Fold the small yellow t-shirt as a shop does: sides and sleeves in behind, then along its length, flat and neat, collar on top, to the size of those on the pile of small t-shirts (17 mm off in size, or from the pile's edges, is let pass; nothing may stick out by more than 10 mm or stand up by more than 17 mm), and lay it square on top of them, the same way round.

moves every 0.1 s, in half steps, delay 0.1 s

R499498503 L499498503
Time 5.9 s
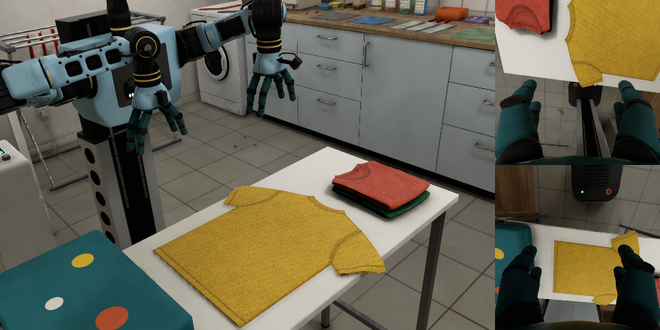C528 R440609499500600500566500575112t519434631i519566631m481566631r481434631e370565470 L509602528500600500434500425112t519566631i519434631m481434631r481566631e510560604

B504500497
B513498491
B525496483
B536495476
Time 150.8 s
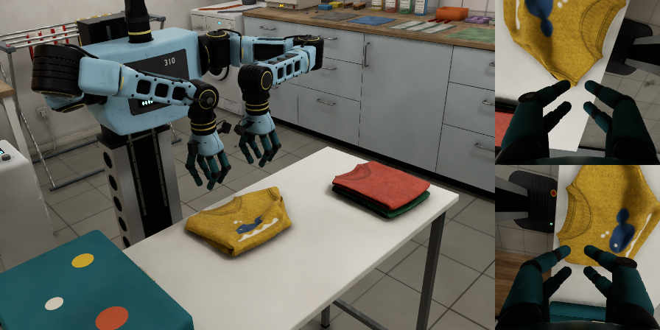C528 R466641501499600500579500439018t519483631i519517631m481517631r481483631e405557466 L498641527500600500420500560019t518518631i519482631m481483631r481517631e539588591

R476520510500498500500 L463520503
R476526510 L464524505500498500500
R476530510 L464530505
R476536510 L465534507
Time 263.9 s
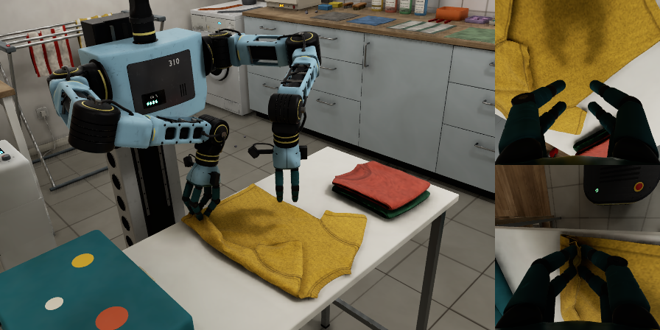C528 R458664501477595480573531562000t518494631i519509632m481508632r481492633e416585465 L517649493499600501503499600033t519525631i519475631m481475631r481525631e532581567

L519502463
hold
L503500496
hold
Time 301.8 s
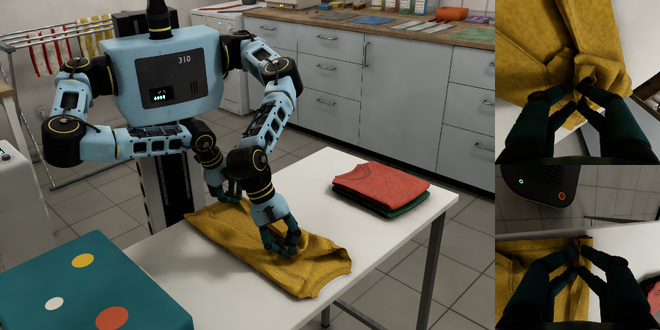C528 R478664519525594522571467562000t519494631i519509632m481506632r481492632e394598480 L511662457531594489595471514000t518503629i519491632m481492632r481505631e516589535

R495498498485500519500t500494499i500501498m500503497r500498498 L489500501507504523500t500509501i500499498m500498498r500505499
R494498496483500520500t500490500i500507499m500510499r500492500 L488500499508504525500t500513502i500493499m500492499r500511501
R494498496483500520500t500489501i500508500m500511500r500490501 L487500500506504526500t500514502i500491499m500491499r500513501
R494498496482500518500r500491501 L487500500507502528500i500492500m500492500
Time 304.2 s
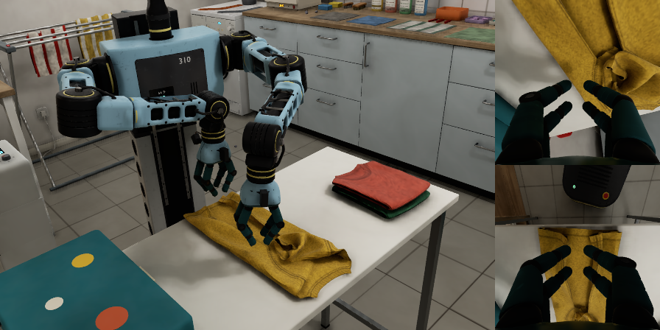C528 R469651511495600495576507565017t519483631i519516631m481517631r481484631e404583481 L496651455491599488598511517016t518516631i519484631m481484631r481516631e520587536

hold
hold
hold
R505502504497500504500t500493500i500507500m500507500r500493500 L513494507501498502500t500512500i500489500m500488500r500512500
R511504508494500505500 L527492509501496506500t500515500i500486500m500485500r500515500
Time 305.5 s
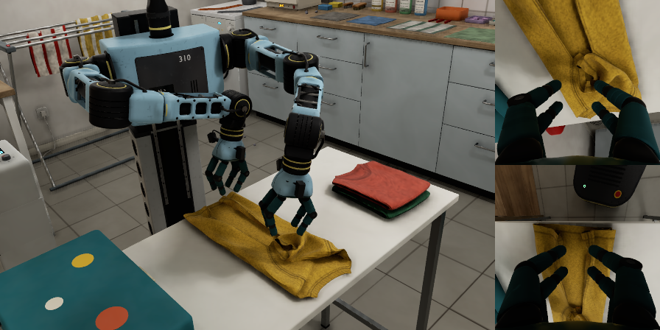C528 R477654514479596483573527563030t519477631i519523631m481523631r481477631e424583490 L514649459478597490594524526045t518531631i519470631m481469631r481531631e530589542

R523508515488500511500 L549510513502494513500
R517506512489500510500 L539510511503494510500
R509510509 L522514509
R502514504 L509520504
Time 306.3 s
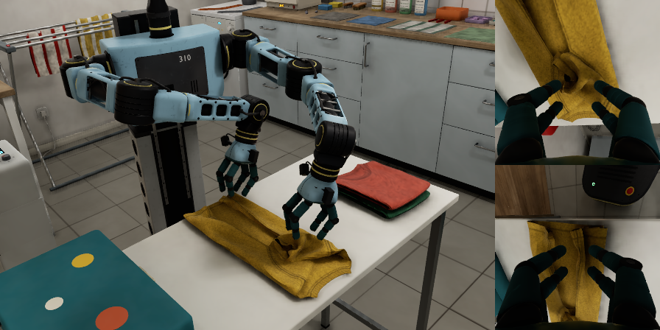C528 R481658516472593476571537560030t519477631i519523631m481523631r481477631e431586497 L522655461471595490590531530045t518531631i519470631m481469631r481531631e529593542

R496524500 L492536502
R496520500 L492530502
R493512499 L487518500
R491506496 L481510498
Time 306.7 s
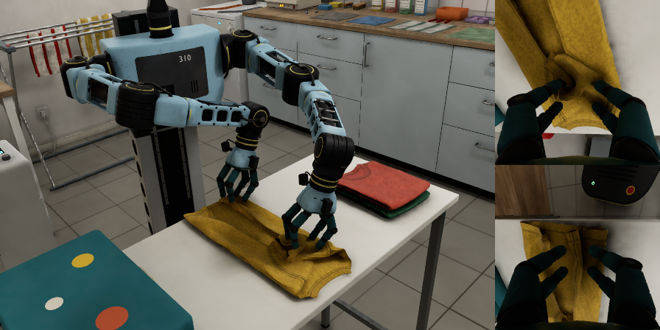C528 R481662516472593476571537560030t519477631i519523631m481523631r481477631e431588497 L522661461471595490590531530045t518531631i519470631m481469631r481531631e527596541

R487502493 L473502496
R487500491 L467500492
R484500490 L461498490
R483498488 L459498490
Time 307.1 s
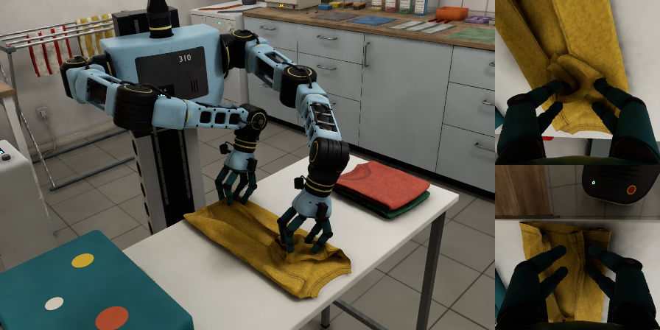C528 R479663515472593476571537560030t519477631i519523631m481523631r481477631e430588495 L518662460471595490590531530045t518531631i519470631m481469631r481531631e525596540

R482498487 L454498490
R479498486 L452498489
R479500486e487490488 L451498487
R479500486 L451498487e467500483
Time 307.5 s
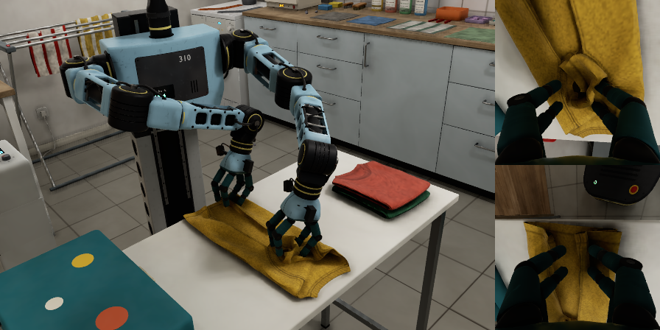C528 R476663513472593476571537560030t519477631i519523631m481523631r481477631e427587493 L511662457471595490590531530045t518531631i519470631m481469631r481531631e521597538

R481500485 L452498489e469494482
R482498487 L454498490e465498484
R482498487 L457498490e463502485
R483498488 L461498490e462504488
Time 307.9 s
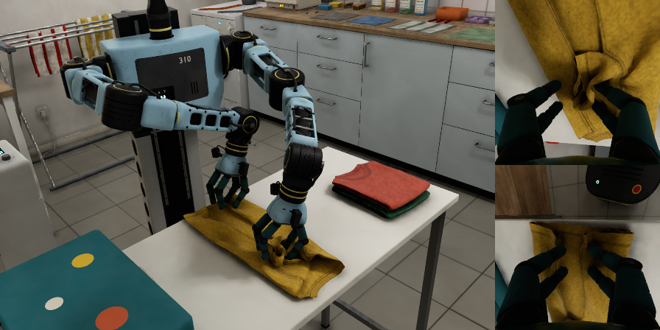C528 R474663510472593476571537560030t519477631i519523631m481523631r481477631e425585491 L504662455471595490590531530045t518531631i519470631m481469631r481531631e517596536

R486500489 L465500493e467500488
R487500493 L469498496
R487494493 L470494495
R487488493 L470488495
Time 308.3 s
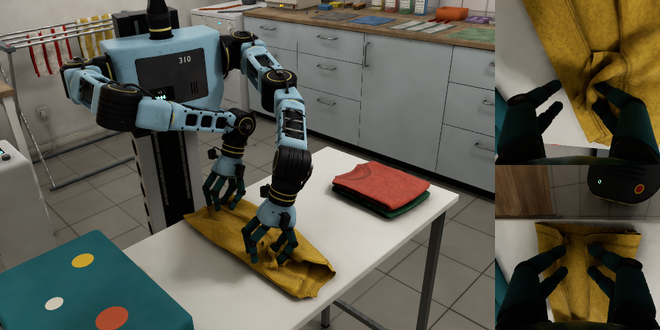C528 R471663508472593476571537560030t519477631i519523631m481523631r481477631e423585490 L498662453471595490590531530045t518531631i519470631m481469631r481531631e512596534

R487484491 L470484495
R487482491 L470480495
R487474491504500494500 L475472499499500494500
R487464491510500488500 L480464506498500487500
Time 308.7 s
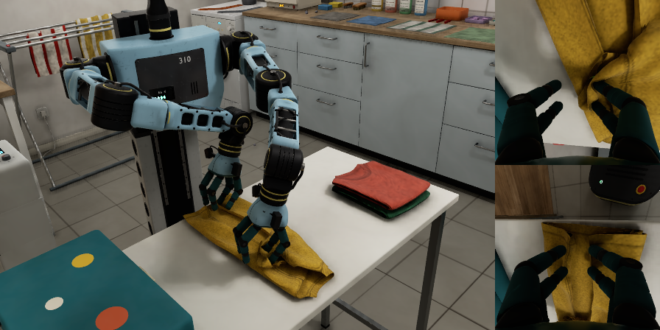C528 R469661507472593476571537560030t519477631i519523631m481523631r481477631e420583488 L494660451471595490590531530045t518531631i519470631m481469631r481531631e509595533

R486450489515500481500 L486454512499500480500
R483444488520500477500 L488446517499498476500
R483444488520500477500 L488446517499498476500
R484450490519500479500 L490452516499498480500
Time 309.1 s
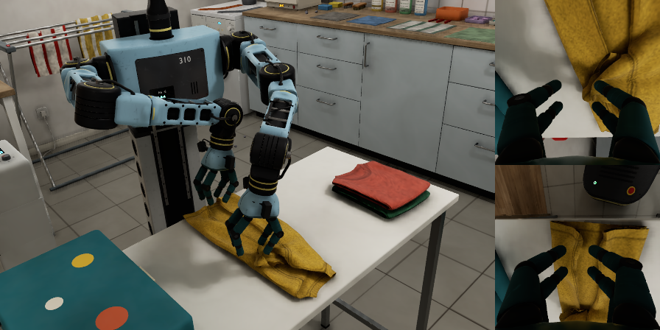C528 R467653505482597484574524563030t519477631i519523631m481523631r481477631e408580482 L492653452482598489593521531045t518531631i519470631m481469631r481531631e515589534

R490466494 L495468512500500487500
hold
hold
L499496503
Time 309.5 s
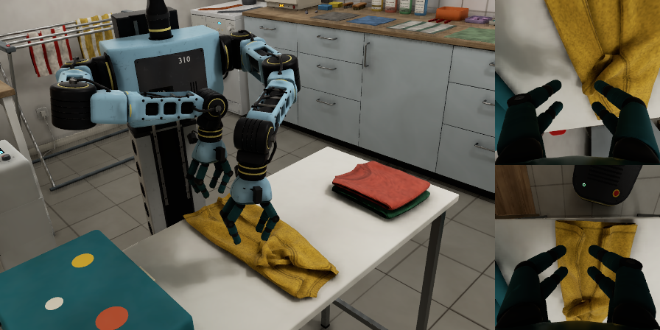C528 R466648504490599491575514564030t519477631i519523631m481523631r481477631e403579481 L491648454489599489594514531045t518531631i519470631m481469631r481531631e516586534

R501498502500500500500
hold
L503500505499504498500t500495500i500505500m500505500r500495500
L509502509501508497500
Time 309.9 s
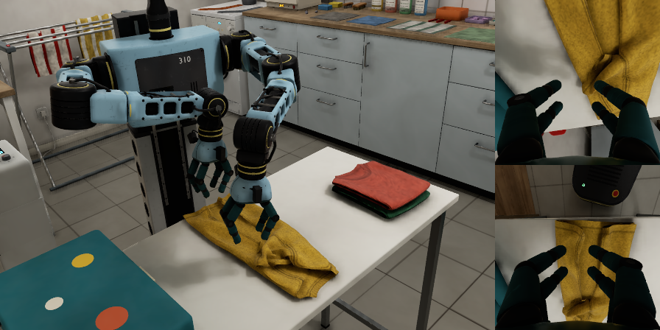C528 R466648504490599491575514564030t519477631i519523631m481523631r481477631e403579481 L491647454489599489594514531045t518531631i519470631m481469631r481531631e515586534

L518504513504514494500t500499500i500501500m500501500r500499500
R499500503 L523506515505520493500t500491498i500514497m500514497r500486497
L529508517506526490500t500498500i500502500m500502500r500498500
L532508519508528489500t500490498i500514497m500514497r500486497
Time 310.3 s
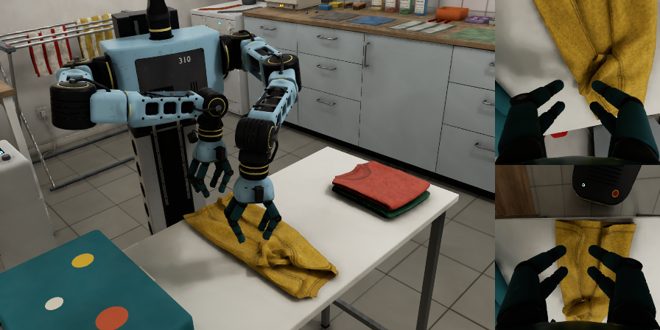C528 R466648504490599491575514564030t519477631i519523631m481523631r481477631e403579481 L494649456492599492597510521028t518523630i519479630m481479630r481521630e516586534

L533508521508530489500t500502501i500496501m500496501r500504501
L533508521508528489500
L531508520508526489500
L527508518506522490500
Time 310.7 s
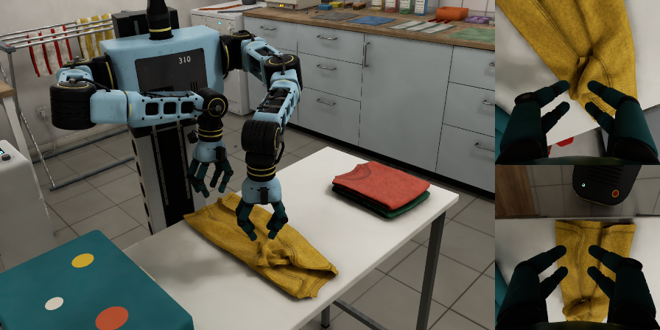C528 R466648504489599491575514564030t519477631i519523631m481523631r481477631e403579481 L499650458496600497600504507030t518524631i519477631m481477631r481523631e517587535

L520506512505518493500
hold
Li500499500
L500498504
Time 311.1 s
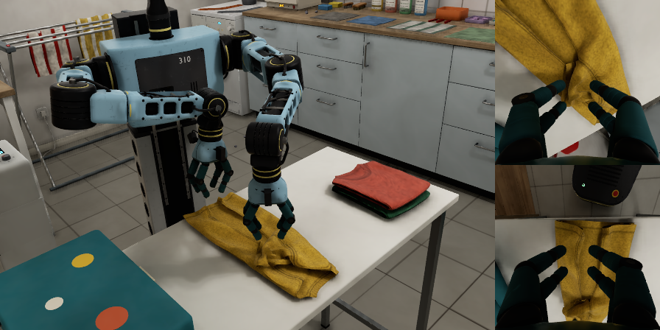C528 R466648504489599491575514564030t519477631i519523631m481523631r481477631e403579481 L503651460500600500600500498033t518525631i519475631m481475631r481525631e517587535

hold
hold
L503502501500494500500t500493500i500506500m500506500r500494500
L508504498500486500500t500488500i500512500m500512500r500488500
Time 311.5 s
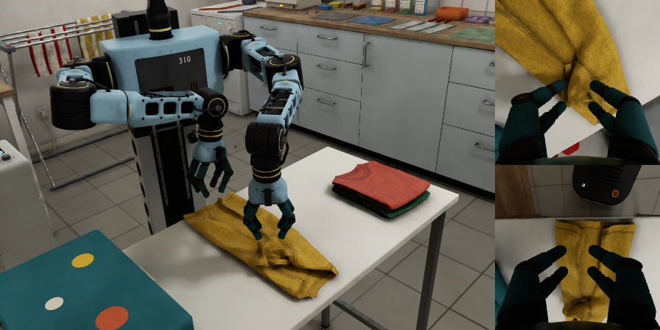C528 R466648504489599491575514564030t519477631i519523631m481523631r481477631e403579481 L503651460500600500600500498034t518525631i519475631m481475631r481525631e517587535

L512508496500478500500i500512500
L516510496499474498500i500505500m500505500r500495500
L518512495499470498500
L520512494499468498500t500494498i500508497m500508497r500492497
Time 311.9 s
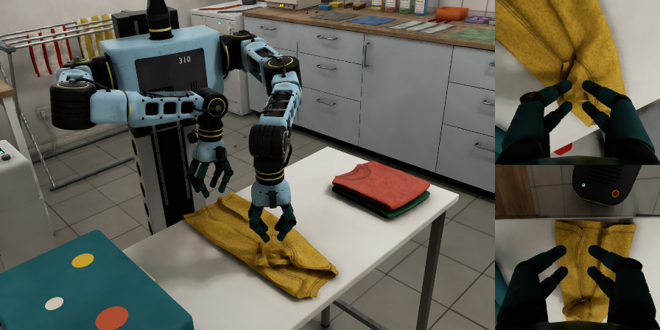C528 R466648504489599491575514564030t519477631i519523631m481523631r481477631e403579481 L505653459500600501600500509012t518513631i519485631m481485631r481515631e516588534

L519512493498468501500t500499500i500503500m500503500r500498500
L519510493498468501500m500502500
L518510495500472500500
L514508497500476500500t500502500
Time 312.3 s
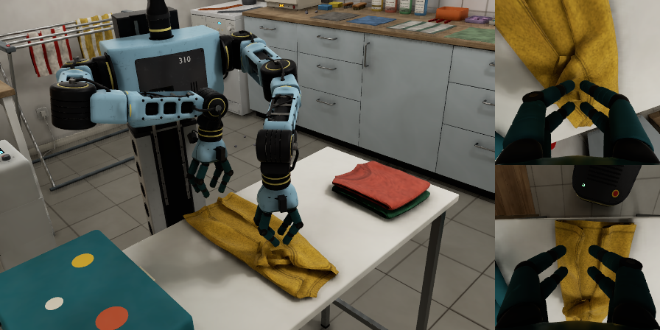C528 R466648504489599491575514564030t519477631i519523631m481523631r481477631e403579481 L508655457500600500596500527007t518511631i519488631m481488631r481512631e513590533

L509512500
L505516502
L502522504
L500526504
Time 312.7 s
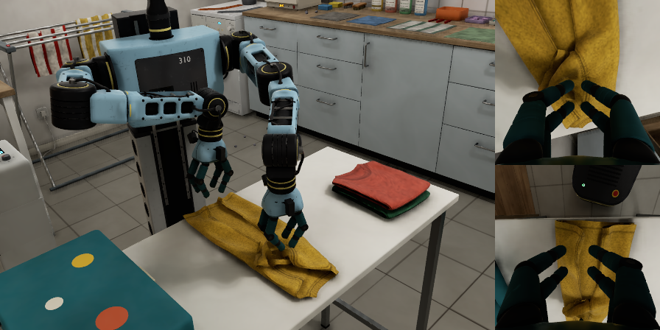C528 R466648504489599491575514564030t519477631i519523631m481523631r481477631e403579481 L510657457500600500594500535009t518513631i519488631m481488631r481513631e511592533

L498530505
L497530504
L497526504
L500522504
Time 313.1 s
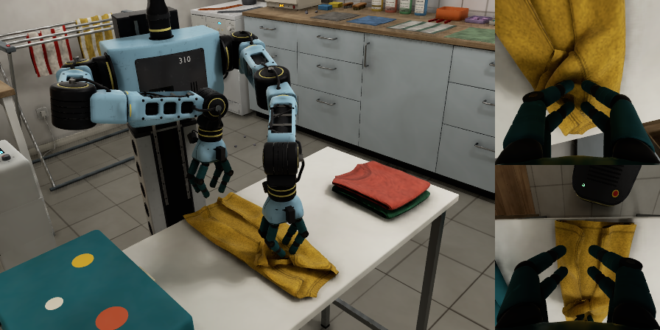C528 R466648504489599491575514564030t519477631i519523631m481523631r481477631e403579481 L510662457500600500594500535009t518513631i519488631m481488631r481513631e508594532

L505514506499496498500
L509506509499494498500
L513502512499490498500
L517498512500488500500
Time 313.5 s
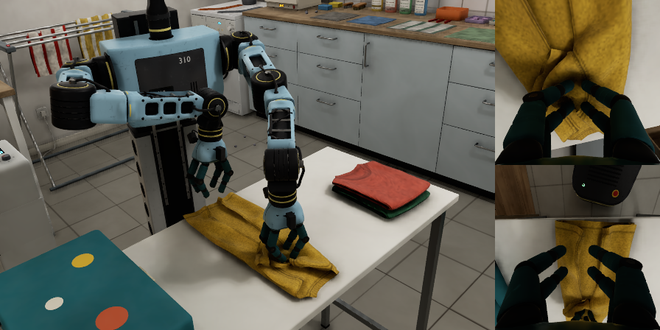C528 R466648504490599491575514564030t519477631i519523631m481523631r481477631e403579481 L510664457500600500593500537009t518513631i519488631m481488631r481513631e509595533

L521498514500486500500e521492505
L522498513500486500500
L525498514500484500500
L526498516500484500500
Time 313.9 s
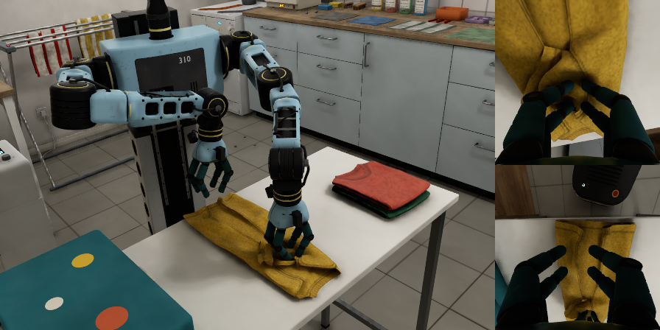C528 R466648504490599491575514564030t519477631i519523631m481523631r481477631e403578481 L514664458500600500590500544009t518513631i519488631m481488631r481513631e513594534

L527498518500482500500
L526498516500484500500
L526498516500484500500
L525498514500484500500
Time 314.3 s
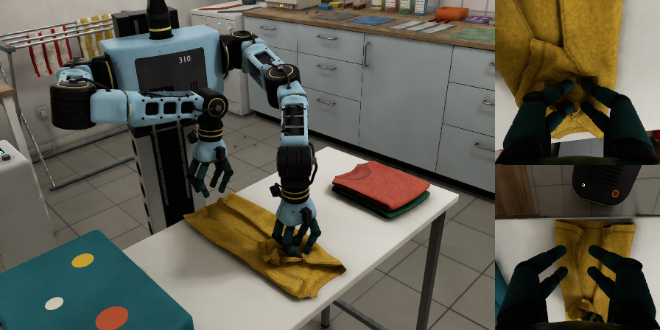C528 R466648504489599491575514564030t519477631i519523631m481523631r481477631e403578481 L518664460501600500585499552009t518513631i519488631m481488631r481513631e518594536

L522498513500484500500
L522498511500486500500
L519498511500488500500
L516498510500490500500
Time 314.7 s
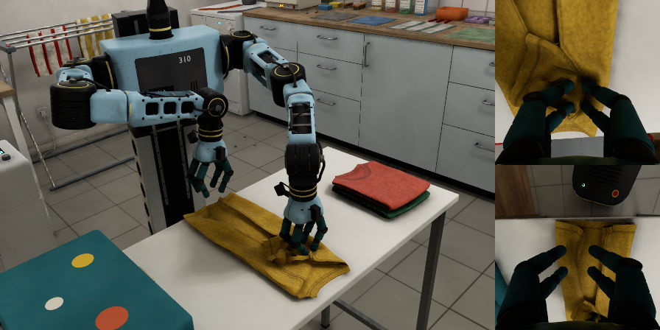C528 R466648504489599491575514564030t519477631i519523631m481523631r481477631e403578481 L522664462500600500581500559009t518513631i519488631m481488631r481513631e521593537

hold
L504498507
hold
hold
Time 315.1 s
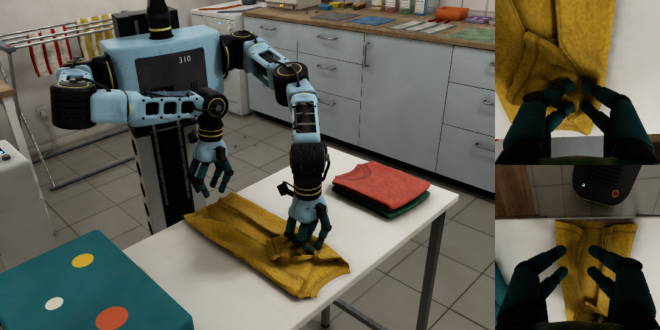C528 R466648504489599491575514564030t519477631i519523631m481523631r481477631e403578481 L524664463500600500578500562009t518513631i519488631m481488631r481513631e522593538

hold
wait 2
R496498493500508500500 L499492503
R495496485501516497500 L499486503
R493496477501524497500 L497478504498498501500
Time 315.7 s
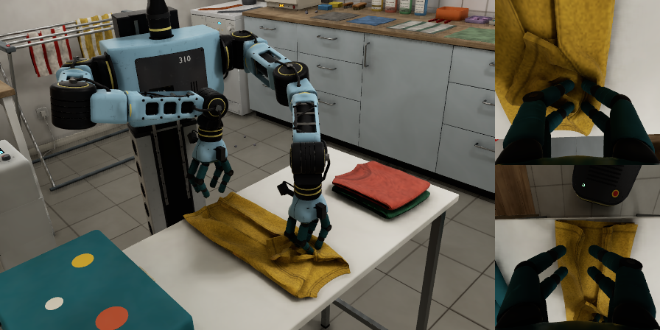C528 R466648503489599491576514563030t519477631i519523631m481523631r481477631e402578481 L524664463500600500578500562009t518513631i519488631m481488631r481513631e522593538

R491494473500528496500 L496474505
R491494469498532496500 L496472505
R489494465498534496500 L494472505
R487494462500538496500 L492470506
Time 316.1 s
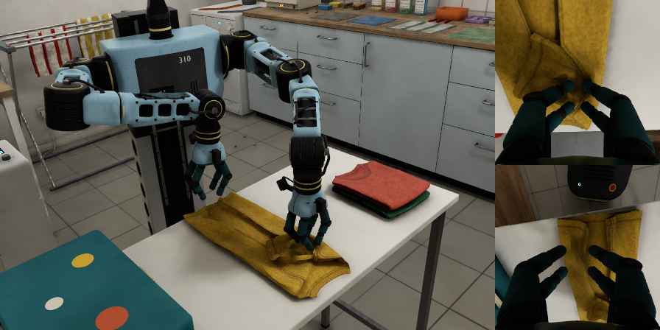C528 R465647499490599493586512550030t519477631i519523631m481523631r481477631e398579480 L524660463500600500578500563009t518513631i519488631m481488631r481513631e525591539

R486492460500540496500e473496496 L490470507
R487492457500544496500e476496497 L487468509500498500500
R486492455500546496500e479494497 L484470513
R485492454500548496500 L482470514
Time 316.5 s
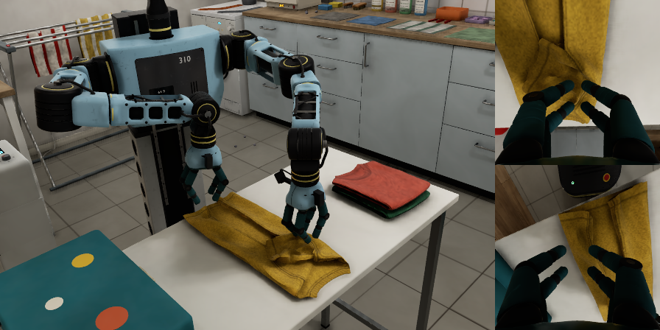C528 R463646492491599495595510529030t519477631i519523631m481523631r481477631e394578479 L522656463500600499578500563009t518513631i519488631m481488631r481513631e527588540

R486492451500550496500 L480472514
R485490449499550494500 L476474514
R485490449499550494500 L474476515502498499500e506480504
R485490449497550495500 L471476517
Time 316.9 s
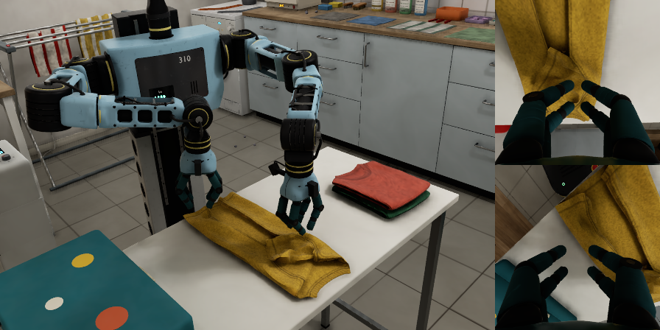C528 R461645483493600498600507501030t519477631i519523631m481523631r481477631e389578478 L519651465500600499577500564009t518513631i519488631m481488631r481513631e529585541

R484492452498550496500 L467478519
R484492452500550496500 L465482520501498502500
R485492454500550496500 L466484522
R487490453499548494500 L466488522
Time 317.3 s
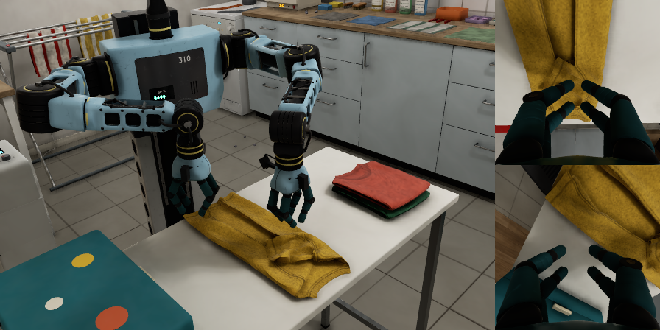C528 R459644475495600499596505473030t519477631i519523631m481523631r481477631e385578478 L514648468501600500576500564009t518513631i519488631m481488631r481513631e531583543

R487490457497544495500 L463490521
R488492459498542496500 L463492521
R488494463498538496500e489496501 L463492521
R489494465500536496500e496496500 L466494522500498500500
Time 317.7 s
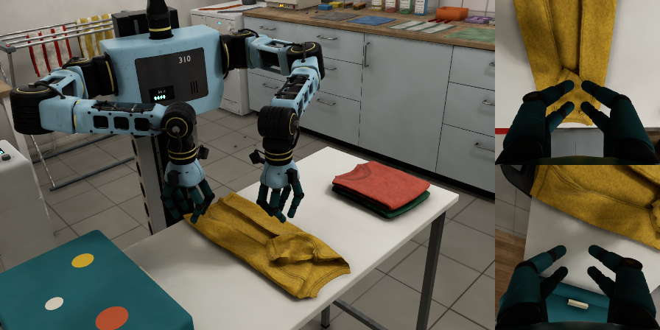C528 R457642468498600500586502450030t519477631i519523631m481523631r481477631e383579478 L508647471500600500576500565009t518513631i519488631m481488631r481513631e532582543

R490494467500534496500 L468496521
R492492471498530496500 L471498517
R493494477499526498500 L472498516
R495496485
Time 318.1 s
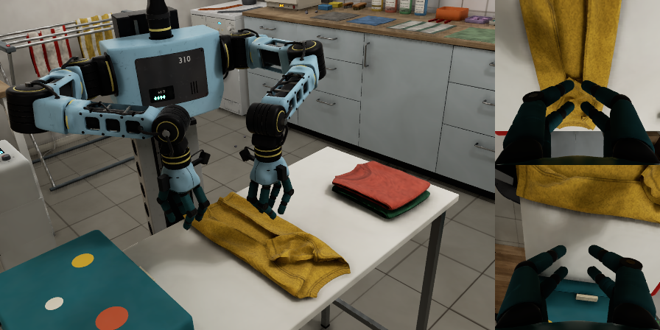C528 R456641462500600500576500434030t519477631i519523631m481523631r481477631e381578478 L503646474501600500576500565009t518513631i519488631m481488631r481513631e533581544

hold
hold
hold
L499500503
hold
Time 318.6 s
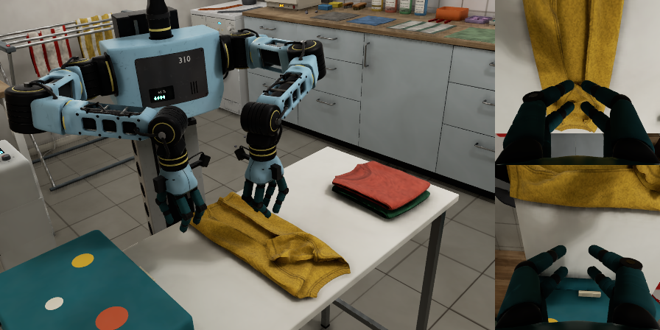C528 R455641460500600500572500431030t519477631i519523631m481523631r481477631e381578478 L501646474500600500576500565009t518513631i519488631m481488631r481513631e533581544

B503499503
B511495513
B523489526
B535484539
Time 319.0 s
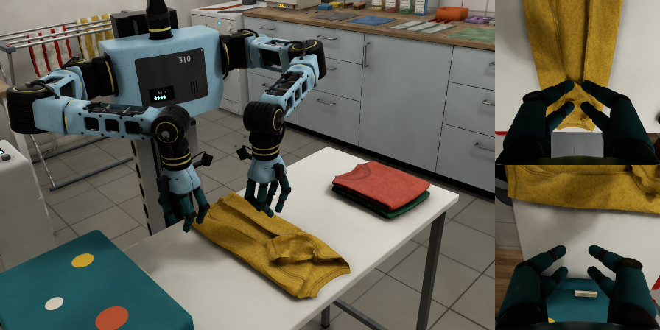C528 R460641458500600499575500433030t519477631i519523631m481523631r481477631e385578472 L505645473500600500573500568009t518513631i519488631m481488631r481513631e534581543

B543481547
B546479552
B545480551
B541482546
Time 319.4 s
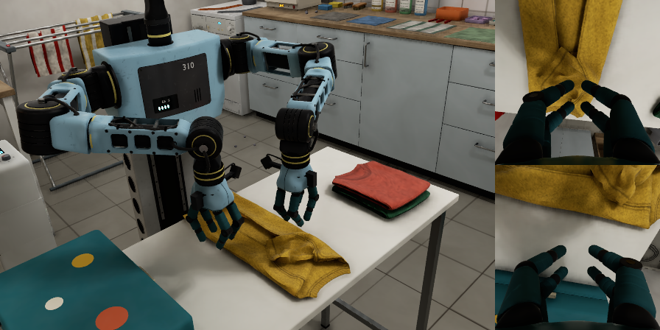C528 R480642441500600500583500445030t519477631i519523631m481523631r481477631e404578446 L523647463500600500563500578009t518513631i519488631m481488631r481513631e541581538

B533485537
B522490525
B509496511
hold
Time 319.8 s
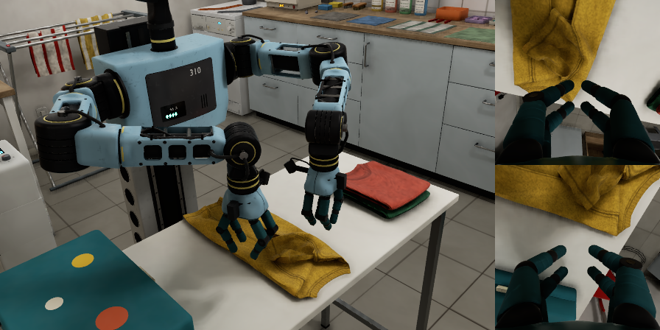C528 R492642435500600500588500452030t519477631i519523631m481523631r481477631e415578433 L533646460500600500556500583009t518513631i519488631m481488631r481513631e545581536

hold
hold
hold
hold
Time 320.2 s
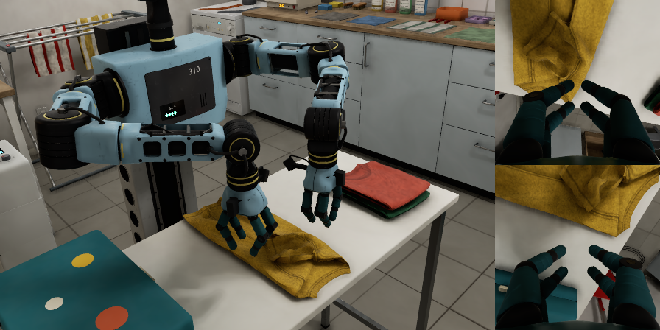C528 R491641436500600500587500451030t519477631i519523631m481523631r481477631e415578434 L532646461500600500556500583009t518513631i519488631m481488631r481513631e545581536

hold
hold
hold
hold
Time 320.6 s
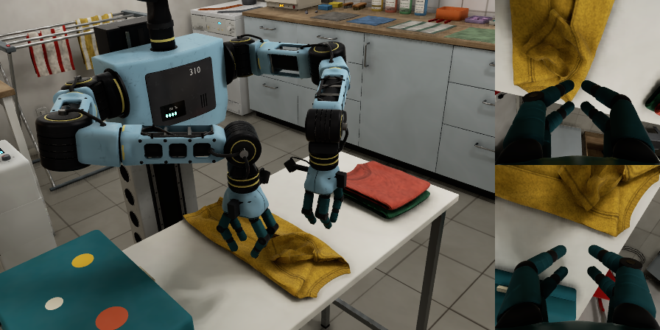C528 R491641436500600500587500451030t519477631i519523631m481523631r481477631e415578434 L532646461500600500556500583009t518513631i519488631m481488631r481513631e545581536

hold
R496500497500502500500 L491502500500508500500t500506500i500493500m500493500r500506500
R492498493500504500500 L480504501500516500500t500513500i500486500m500486500r500513500
R488498486500506500500 L470506499500524500500i500487500
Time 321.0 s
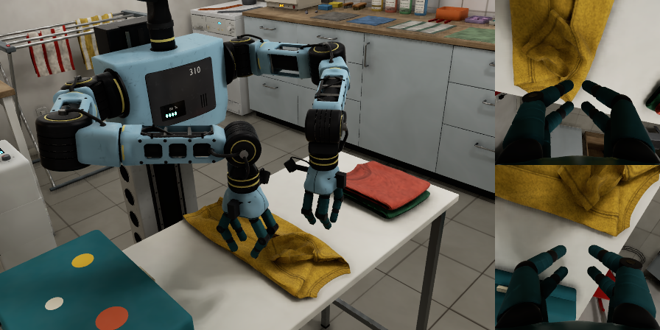C528 R491641435500600500587500451030t519477631i519523631m481523631r481477631e414578434 L531646461500600500559500581019t518518631i519483631m481483631r481517631e545581536

R485498483500506500500 L463508498498528501500
R483498480500508500500 L458510497498534501500
R481498476500508500500 L455512496498538501500
R480498474500510500500 L451514496500540500500
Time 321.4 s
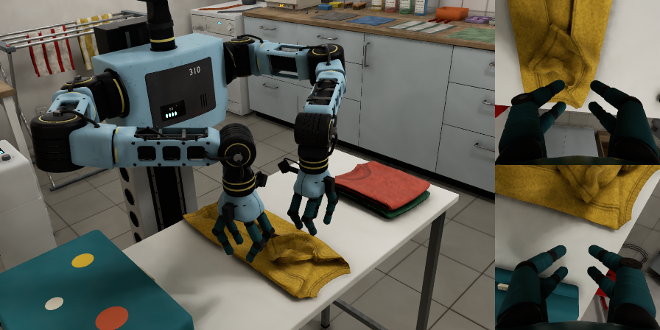C528 R488641432500600500585500447030t519477631i519523631m481523631r481477631e412578433 L525648460500600500572500569036t518526631i519474631m481474631r481525631e543582534

R479500472500510500500 L448514495500542500500
R479500472500510500500 L445514494501544502500
R481500472500510500500 L445514494499544503500
R482498473498510501500 L448514495499544503500e483506480
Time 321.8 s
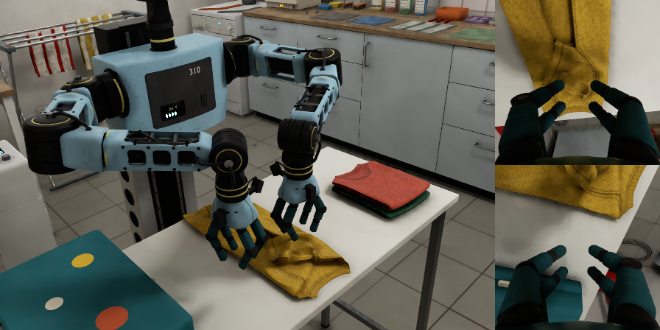C528 R485641427500600501582500443030t519477631i519523631m481523631r481477631e409579433 L516651459499600500587501549036t518526631i519474631m481474631r481526631e541584531

R483498475498508501500 L449514497498542501500
R482498478498508501500 L453512497498540501500
R483498480500508500500 L456510498498536501500
R486498480500508500500 L463510498498530501500
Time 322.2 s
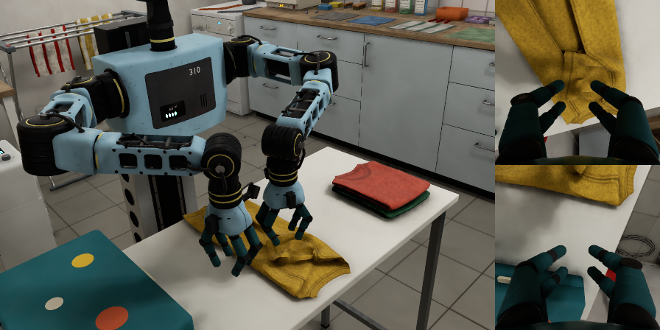C528 R482641422500600500579500439030t519477631i519523631m481523631r481477631e407579432 L509653458499600500596501528036t518526631i519474631m481474631r481526631e538585528

R488498486 L470510498500526500500
R493498490 L479514499
L489520501
L496530502
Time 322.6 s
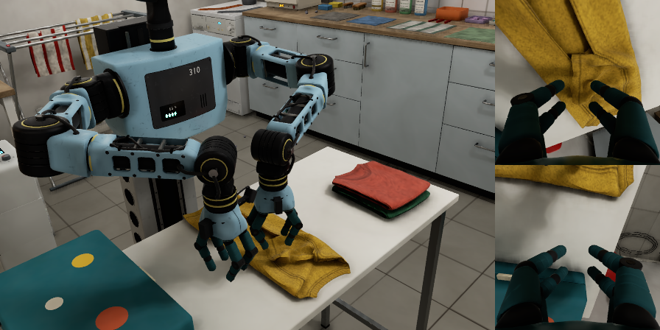C528 R481641420500600500578500437030t519477631i519523631m481523631r481477631e406579432 L505655457499600500599501517036t518526631i519474631m481474631r481526631e536587526

L499536503
L502540504
L500542504
L500538504
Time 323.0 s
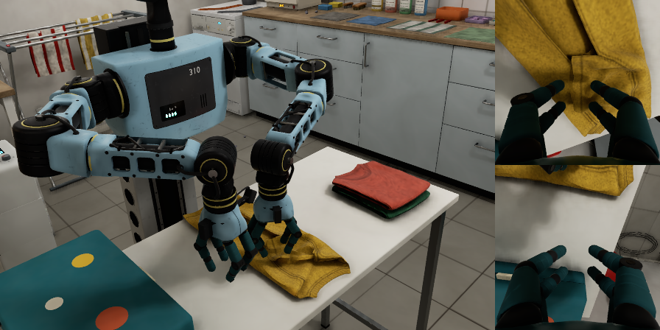C528 R481641420500600500578500437030t519477631i519523631m481523631r481477631e406579432 L505663457499600500599501517036t518526631i519474631m481474631r481526631e535590526

L499532503
L501520502
hold
hold
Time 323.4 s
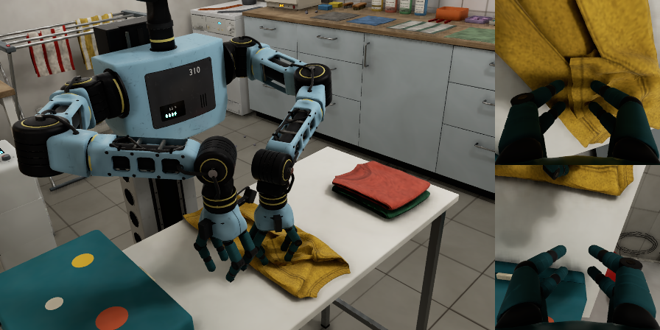C528 R481641420500600500578500437030t519477631i519523631m481523631r481477631e406579432 L505666457499600500599501517036t518526631i519474631m481474631r481525631e534592526

Lr500501500
hold
hold
hold
Lt501500500
R500498504 Lr500502501
hold
Lt500501500
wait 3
L505500504t500495500i500505500m500504500r500495500
L509500504
L512500505i500505500m500504500r500495500
